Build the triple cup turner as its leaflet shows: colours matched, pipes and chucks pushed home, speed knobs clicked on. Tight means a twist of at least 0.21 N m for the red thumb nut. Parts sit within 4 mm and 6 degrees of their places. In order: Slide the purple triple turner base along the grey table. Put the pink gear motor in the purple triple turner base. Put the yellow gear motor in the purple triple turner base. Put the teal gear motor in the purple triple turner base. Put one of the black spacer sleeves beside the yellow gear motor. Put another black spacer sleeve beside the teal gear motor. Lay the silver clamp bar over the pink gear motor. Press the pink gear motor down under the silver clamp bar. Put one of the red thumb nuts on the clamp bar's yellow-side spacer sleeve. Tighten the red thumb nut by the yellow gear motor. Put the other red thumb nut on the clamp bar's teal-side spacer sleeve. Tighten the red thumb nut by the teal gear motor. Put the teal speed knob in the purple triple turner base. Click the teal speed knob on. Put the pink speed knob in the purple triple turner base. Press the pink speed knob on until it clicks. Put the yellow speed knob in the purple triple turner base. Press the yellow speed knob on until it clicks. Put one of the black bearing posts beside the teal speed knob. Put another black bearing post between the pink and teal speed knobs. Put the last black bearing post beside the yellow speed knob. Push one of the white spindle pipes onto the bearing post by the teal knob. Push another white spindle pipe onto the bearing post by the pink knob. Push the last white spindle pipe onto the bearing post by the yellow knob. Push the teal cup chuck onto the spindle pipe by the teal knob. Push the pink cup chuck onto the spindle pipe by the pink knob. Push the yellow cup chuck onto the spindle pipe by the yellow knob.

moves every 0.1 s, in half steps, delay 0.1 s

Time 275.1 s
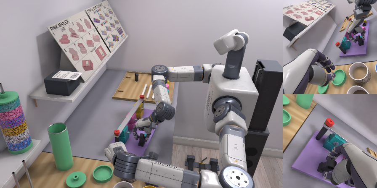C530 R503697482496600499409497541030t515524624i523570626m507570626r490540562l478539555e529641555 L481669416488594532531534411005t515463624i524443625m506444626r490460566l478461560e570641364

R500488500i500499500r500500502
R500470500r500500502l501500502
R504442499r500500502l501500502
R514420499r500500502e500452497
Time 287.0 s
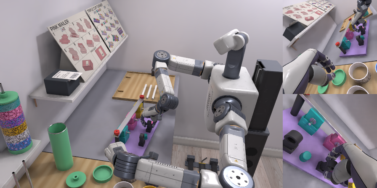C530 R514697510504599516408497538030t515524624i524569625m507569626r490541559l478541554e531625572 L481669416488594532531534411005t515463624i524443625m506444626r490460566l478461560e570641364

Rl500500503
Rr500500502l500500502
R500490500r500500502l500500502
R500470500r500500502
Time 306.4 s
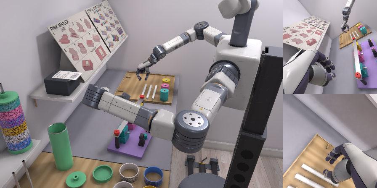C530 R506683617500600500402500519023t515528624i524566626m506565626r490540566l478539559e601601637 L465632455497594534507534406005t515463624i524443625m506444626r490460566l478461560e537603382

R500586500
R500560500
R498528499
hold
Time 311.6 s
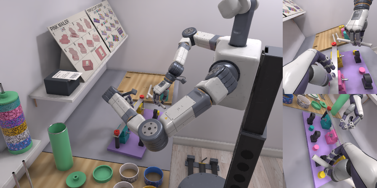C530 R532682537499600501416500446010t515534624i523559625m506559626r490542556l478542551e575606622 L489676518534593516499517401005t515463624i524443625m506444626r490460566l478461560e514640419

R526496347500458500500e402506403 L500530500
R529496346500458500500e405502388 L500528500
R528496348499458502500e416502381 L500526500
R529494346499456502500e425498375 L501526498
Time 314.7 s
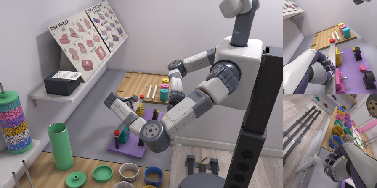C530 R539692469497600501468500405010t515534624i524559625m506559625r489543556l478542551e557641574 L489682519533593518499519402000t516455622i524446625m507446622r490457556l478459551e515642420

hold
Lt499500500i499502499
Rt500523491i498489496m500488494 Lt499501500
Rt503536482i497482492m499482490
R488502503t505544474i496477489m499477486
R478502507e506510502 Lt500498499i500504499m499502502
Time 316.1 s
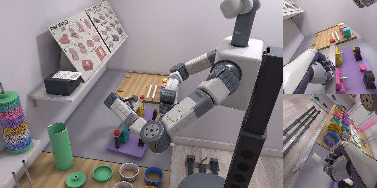C530 R528692472498600500469499405008t518536623i524560626m507559626r489543556l478542551e559645574 L489682519533593518499520402000t516457622i524444626m506445623r490459566l479461559e515642420

Lt498511503m500496505
Lt498511503
Lt497511503m500495505
Lt497512503m500494506
R475506514502500501500
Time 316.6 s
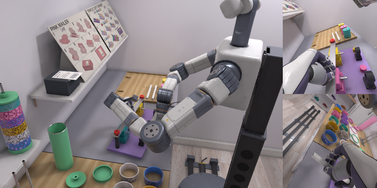C530 R526692473498600500469499405008t518536623i524560626m507559626r489543556l478542551e559645574 L489681519533593518499520402000t516460624i524444626m506446624r490459566l479461559e515642420

R469506520502496501500 Lt497512503m501493505
R463506525502494501500 Lt497511502m501492505
R459504527502496501500 Lt497511502
Lt496512502m500492504
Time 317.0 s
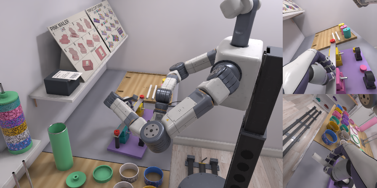C530 R525692475498600500473500404008t518536623i524560626m507559626r489543556l478542551e559644575 L489681519533593518499520402002t516461624i524444626m506445625r490459566l479461559e515642420

Lm500491504
hold
R492504501500500500500 L492506501500500500500
Lt496512502
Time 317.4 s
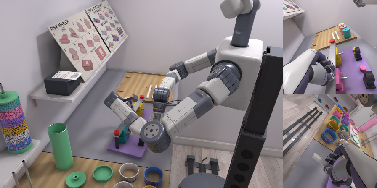C530 R524692475498600500474500404008t517536623i524560626m507559626r489543556l478542551e559644575 L489681519533593518499519402003t515462624i524444626m506444626r490459566l479461559e515642420

Lm500493503
Lm500501499
Lt495506501m500503498
L498506499t495505501m500506497
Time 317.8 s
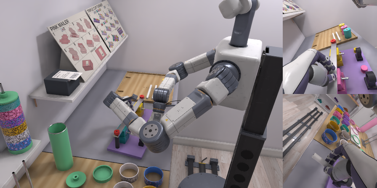C530 R524692475498600500474499403008t517536623i523560626m506559626r489543556l478542551e559644575 L488681519532593518499520402010t515467625i524444626m506439628r490459566l479461559e515642420

L497496500
L497486500t496504500m500503498
L498478499t497502500
L498476499t502495499
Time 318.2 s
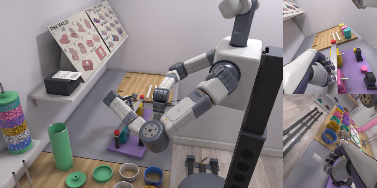C530 R523692475498600500474499403008t517536623i523560626m506559625r489543556l478542551e559644575 L488678519533593518499519402012t511470626i524444626m506444625r490459566l479461559e515641420

L498484499t503493499
L497494500t503494499
hold
hold
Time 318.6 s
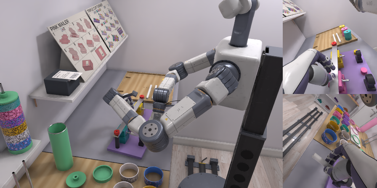C530 R523692475498600500474499403008t517536623i523560626m506559625r489543556l478542551e559644575 L488676519533593518499520402004t514463625i524444626m506444625r490459566l479461559e514640420

hold
Lt501499500
L497504500
L496504502
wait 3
L501514498497500498500
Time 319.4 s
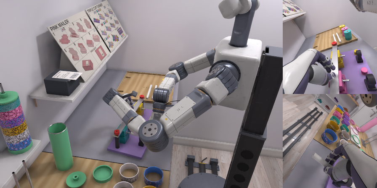C530 R523692475498600500474499403008t517536623i523560626m506559625r489543556l478542551e559644575 L488676519533593518499520402004t515463625i524444626m506444625r490459566l479461559e514640420

L504528498495500497500
L505538496
L503536500498500496500
L500532500
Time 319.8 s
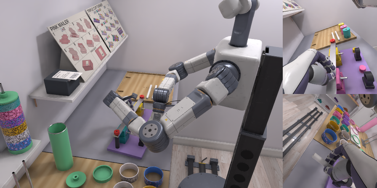C530 R523692475498600500474499403008t517536624i523560626m506559625r489543556l478542551e559644575 L489681519534593516499518402003t516462624i524444626m506444625r490459566l479461559e515642420

L500532500498500499500t499501500
L502534501
Lt497504501
Lt497505501m499499502
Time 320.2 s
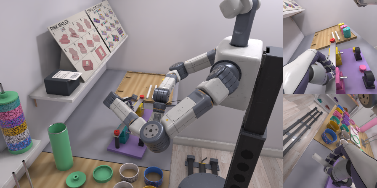C530 R524692475498600500474499403008t517536624i523560626m506559625r489543556l478542551e559644575 L489682519534593517499518402000t517459623i524444626m507444624r490459566l479461559e515642421

Lt496506501
Lm499499503
R491500506500498497500 L500532497t496507502
R490496510499494492500 Lt495507502
R489494512497492490500 Lm500497504
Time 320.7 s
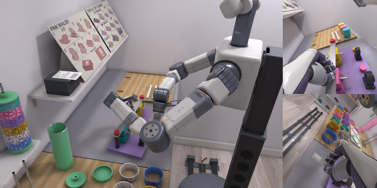C530 R524692476500600500476499403008t517536623i523560626m506559625r489543556l478542551e559644575 L489682519534593517499519402001t517460624i524444626m506445624r490459566l479461559e515642421

Lt495507502
R490500507500498497500 Lt495508502m500496504
Lt494508502m501495504
hold
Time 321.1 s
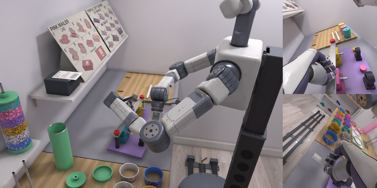C530 R524691476503600498478499402008t517536623i523560626m506559625r489543556l478542551e558643576 L489681519534593517499519402001t517461624i524444626m506446624r490459566l479461559e515642421

R487502505 Lt494509502m501494504
R480502508 Lt493510502
R471502509500502500500 Lt492510502m500493505
R462504512 Lt492511502
R454504516 Lm500492505
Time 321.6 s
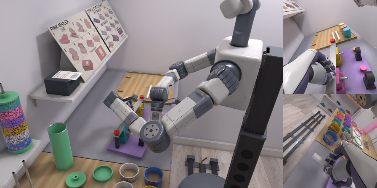C530 R523691476503600498479499402008t518536623i524560626m506559626r489543556l478542551e558643575 L489681519533593517500519402000t516460624i524444626m506446625r490459566l479461559e515642421

R452506520 Lt492511501
R450504521 Lt492512502
Lm501492504
R470502515 Lt493512502
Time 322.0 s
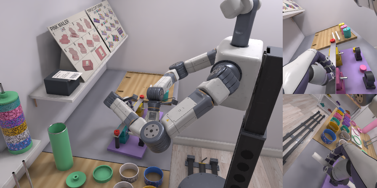C530 R519691477503600498479499402008t519536623i524561626m506559626r489543556l478542551e558643574 L489681519533593518500519402002t515461624i524444626m506445625r490459566l479461559e515642421

Lm501491504
Lt493513502
Lt492514502
R471502513
R463502518 Lt492515502
R460502518
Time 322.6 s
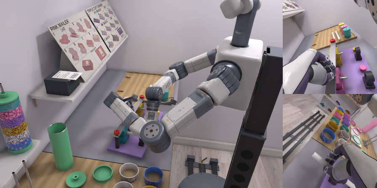C530 R518691478503600498479499402008t519536623i524561626m506559625r489543556l478542551e558643574 L489681519533593517500518402001t515460624i524444626m506444625r490459566l479461559e515642421

Lt493516502m501491504
hold
Lt493516502
Lt493517502m500491504
Rt501534483i496479491m498482490
R476504513t500512496i499493498m499493497
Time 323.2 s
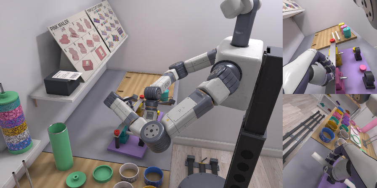C530 R517691478503600498479499402008t520536623i524561626m506559626r489543556l478542551e557642574 L489681519533593517500518402002t514461623i524444626m506444625r490459566l479461559e515642421

R481502509t500499500i500501500m501501500 Lt494517503
R489502505500502500500t498497500i500503500m503503500
R497500500t497495500i500504500m501505500
R501500498500500497500t495492500i500505499m501506499r500498503l500499501 Lt494517503m501490505
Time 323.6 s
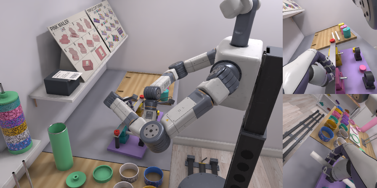C530 R516691479503600498478499402014t521534624i524564626m506562626r489543556l478542551e557642575 L489681519534593517499518402003t515462623i524444626m506444625r490459566l479461559e515642421

R501498498t496494500i500503499r501497504l501498505
R497482500t496497501i500500499m500502500r500498507l501499504 L500534497
R496462502500502500500i500499500
R494438518500512500500m500499500r500500504l500500502e489466529
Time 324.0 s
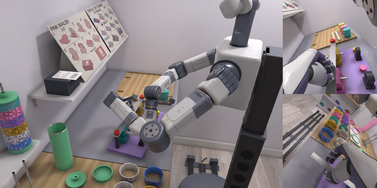C530 R517689478503600498478499402024t516527624i524567625m506567625r490540562l478540555e557641575 L489681519534593517499518402003t515462623i524444626m507444625r490459566l479461559e515642421

R497432542500524500500e490450555 Lm500490505
R502452587501534498500r500500502l500500502
R506486625501540498500l500500502
R508512651501542498500
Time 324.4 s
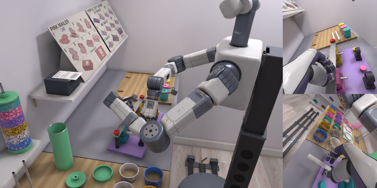C530 R517678488503600498463499407023t515528625i524566625m506566625r490540565l478540557e559635590 L489681519534593517499519402003t515462624i524444626m506444625r490459566l479461559e515642421

R507516655501544498500 Lt493516503
R507516655501544498500
R508516651501544498500l501499501e590496601
R507516652503544500500
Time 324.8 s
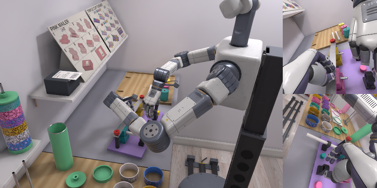C530 R520680517502600498438499422023t515528625i524566625m506566625r490540566l478540559e575636612 L489681519534593517500518402003t515462624i524444626m506443625r490459566l479461559e515642421

R507514652503542500500
R507516652501542498500
R507516652501544498500
R507516652501544498500
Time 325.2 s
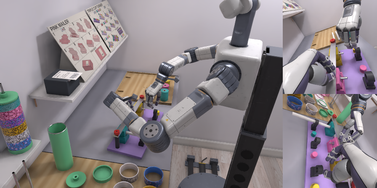C530 R522683546501600498418500442023t515528625i524566625m506566625r490540566l479539559e595634627 L489681519534593517500518402003t515462624i524444626m506443625r490459566l479461559e515642421

R507514652503544500500e599472551
R507514652503542500500
R507516652503542500500
R507516652501544498500
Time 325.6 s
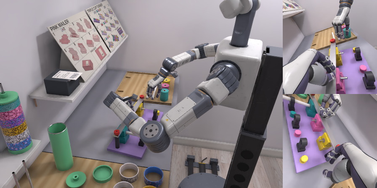C530 R524685574501600499405500468023t515528625i524566625m506566625r490540566l479539559e613629635 L489681519534593517500518402003t515462624i524444626m506443625r490459566l479461559e515642421

R505516651500544500500
R499518652500546500500
R488524644503546500500
R458536607503542500500e488506496
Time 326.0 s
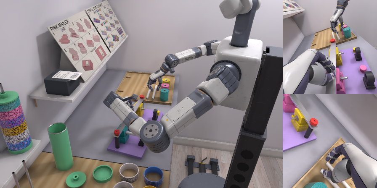C530 R526687603500600499400500496023t515528625i524566625m506566625r490540566l479539559e625626638 L489681519534593517500518402003t515462624i524444626m506443625r490459566l479461559e515642421

R429544565503536500500
R431546527501524498500
R453540511501514498500 Lt492516503
R479526502 Lm500491505
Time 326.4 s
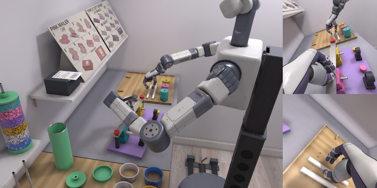C530 R516694615501600499402501517023t515528625i524566625m506566625r490540566l479539559e617630635 L489681519534593517499518402003t515462624i524444626m506443625r490459566l479461559e515642421

hold
R494506498 Lm500492504
R494504498500500500500
Lt492516501
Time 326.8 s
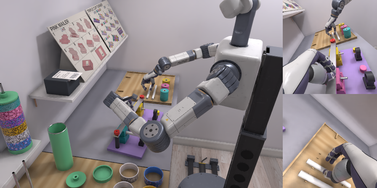C530 R515696615500600500402500519023t515528625i524566625m506566625r490540566l479539559e616631635 L489681519534593517500518402003t515461625i524444626m506443626r490459566l479461559e515642421

Lm500492503
R496510499 Lt492517501
R497522498
R497538498 Lt492516502
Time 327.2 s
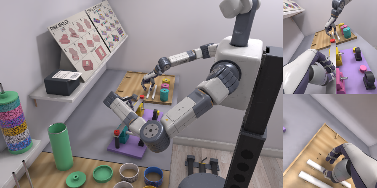C530 R515697615500600500402500519023t515528625i524566625m506566625r490540566l479539559e616632634 L489681519534593517500518402004t515462624i524444626m506443625r490459566l479461559e515642421

R497548498 Lm501492504
R496548499 Lt492515502
R496540499
R496526499 Lt492515502
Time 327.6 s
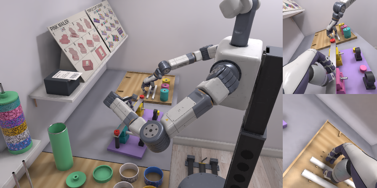C530 R515705614500600500402500519023t515528625i524566625m506566625r490540566l479539559e616635633 L489681519534593517500518402004t516462624i524444626m506443625r490459566l479461559e515642421

R496514499
hold
R496506502
Lt492514502
Rt500506500i500495500m500495500
hold
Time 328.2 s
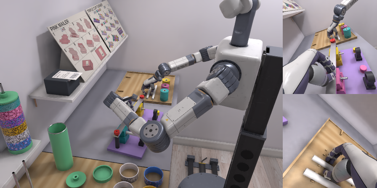C530 R515707614500600500402500519023t515528625i524566625m506566625r490540566l479539559e616636633 L489681519534593517500519402004t516462624i524444626m507443625r490459566l479461559e515642421

Rt500507500i500494500m500495500 Lt491514502
R494506501t500507499i500494500m500495500
Rt500507499i500494500m500495500
Rt500504499i500498500m500499500 Lm500492503
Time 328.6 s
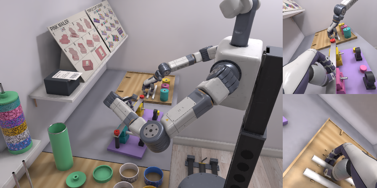C530 R515706614500600500402500519013t515532625i524559626m506560626r490540566l479539559e615636633 L489681519534593517500519402004t516462624i524444626m507443625r490459566l479461559e515642421

Rt501512496i499496498m500497498r500500499l500500499 Lt491513502
Rt501519493i498493496m499494496r500500497l500500497
R496504502t502523492i498490496m499491495l501500497
R494488501t502521492r500500497l501501497
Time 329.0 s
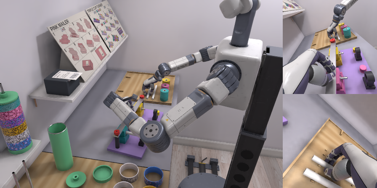C530 R515707614500600500402500519010t515534624i524559625m506560625r490540564l479539558e615636632 L489681519534593517500518402003t515462624i524444626m506442625r490459566l479461559e515642421

R494474501r500500497l501501497 Lm500494504
R494462501t502520493i498489496
R496466502m500490496r500500497l500500498
R496478502 Lm500494504
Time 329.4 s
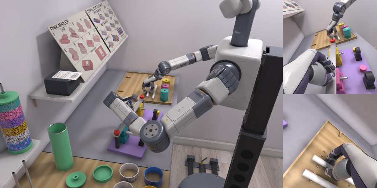C530 R516701614500600500402500519010t515534624i524559625m506560625r490540561l479540554e616634634 L489681519534593517500518402004t515462624i524444626m506443625r490459566l479461559e515642421

Rr500501497l500500498
Lm500494504
hold
Rm499490495r500501499l500501499
